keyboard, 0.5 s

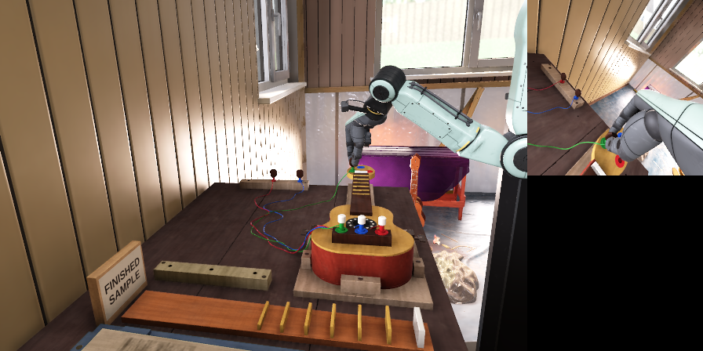R 250 281 1080, -8 99 7, -8 -8 99, 0, tips 20 42 148, 22 66 150, 8 55 76, -13 52 68. Base. Camera 397, -1 28 96, 100 5 0

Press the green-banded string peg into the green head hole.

> a10 r29 w6 e1 l1 z16 thumb 0 -11 0 index -2 14 -1 middle 0 -1 8 ring 0 -3 8
